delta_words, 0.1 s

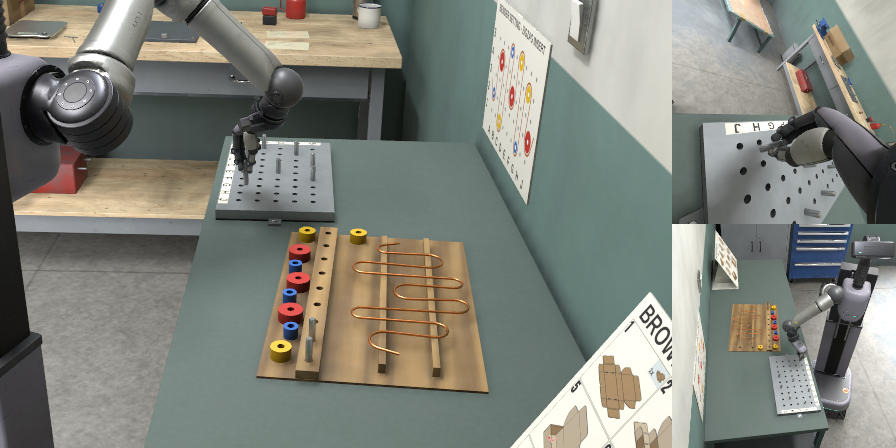R -147 605 1513, 0 100 0, -65 0 76, 3, tips 13 32 105, 20 48 105, 5 46 105, -8 35 50. Base. Camera 689, 2 43 90, 100 -4 0

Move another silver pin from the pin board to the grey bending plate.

R left 13 down 9 away 41 ccw 1 close 3t501506498i499497499m500497499r500500501 B500500500
